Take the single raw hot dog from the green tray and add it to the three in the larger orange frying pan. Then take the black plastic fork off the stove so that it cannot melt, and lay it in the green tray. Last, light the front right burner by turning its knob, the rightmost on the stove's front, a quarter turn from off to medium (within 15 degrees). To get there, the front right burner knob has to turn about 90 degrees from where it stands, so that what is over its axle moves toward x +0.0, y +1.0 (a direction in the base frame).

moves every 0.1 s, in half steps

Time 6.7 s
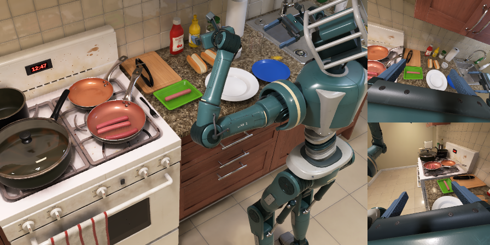C544 R597751648414531460454484587110e695790668 L524711592476541588594485532110e520746499

hold
L498514509503500495500
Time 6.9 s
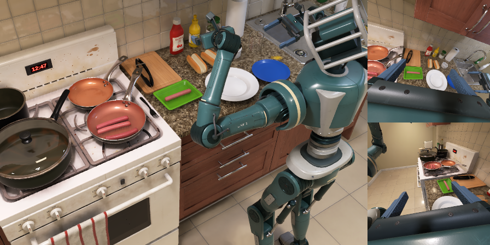C544 R597751648414531460454484587110e695790668 L524711592476541588594485532110e520746499

L497538521505502488500
L494564536509504479500
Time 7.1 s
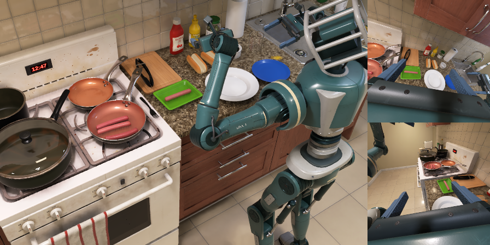C544 R597751648414531460454484587110e695790668 L523716595479540589593479531110e520750499

L491582547512504472500
L490592554511506469500
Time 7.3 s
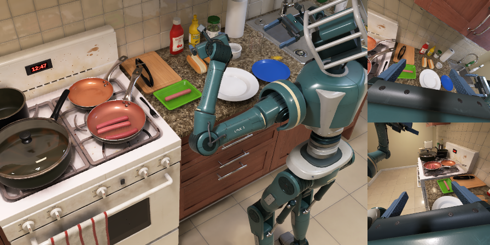C544 R597751648414531460454484587110e695790668 L522726600485537592590467528110e519758501

L493596555509506469500
L492598553505504470500
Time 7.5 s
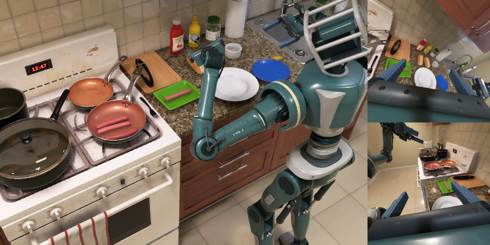C544 R597751648414531460454484587110e695790668 L522736606492536593586456525110e520767502

L490598554502504473460
L490598554498504476460e510526498
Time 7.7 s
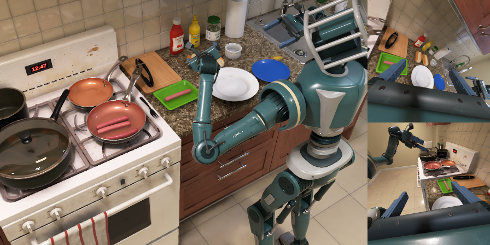C544 R597751648414531460454484587110e695790668 L521747612497536593582447523105e521773503

L488598554494502477460
L489594550491500480460
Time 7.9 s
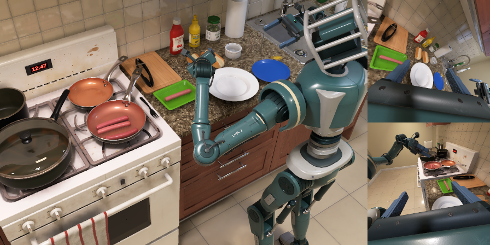C544 R597751648414531460454484587110e695790668 L520758618501538592577441524087e522774502

L488584546489498486460
L489576542486498491462e481442507
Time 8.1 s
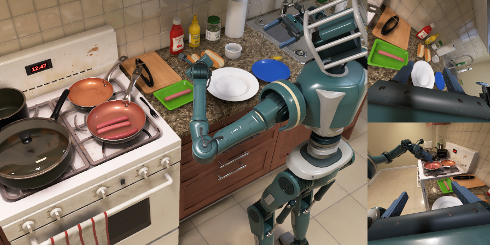C544 R597751648414531460454484587110e695790668 L519767623503543590574438527069e520770503

L486568534484494494500e482472519
L484562528485490495500e487524540
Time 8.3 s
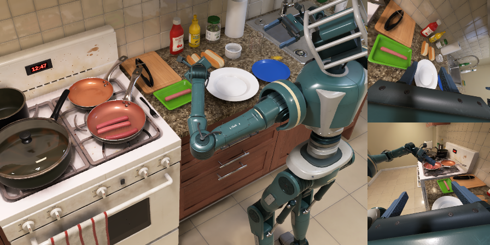C544 R597751648414531460454484587110e695790668 L518774627502548588572438532051e518767505

L487560530483490498500
L486566534479486499500
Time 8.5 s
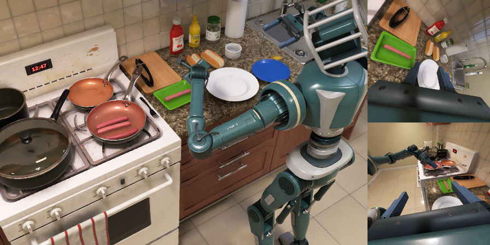C544 R597751648414531460454484587110e695790668 L517779629500552586570439537044e517772510

L483574539475480500500
L483574539474474502500
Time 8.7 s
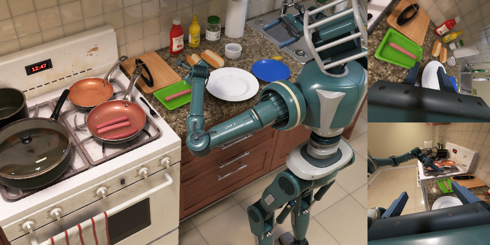C544 R597751648414531460454484587110e695790668 L515787634495559580567443547044e516779518

L483568533474470504500
L484556528476468504500e500526570
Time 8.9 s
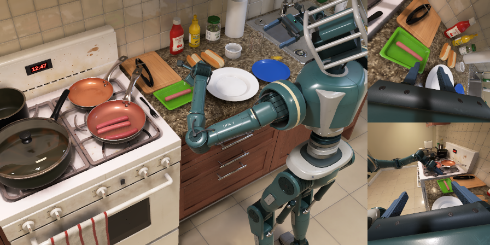C544 R597751648414531460454484587110e695790668 L513796638483569571561451562044e516784527

L485546524480466503500e502518567
L487538522484464502500
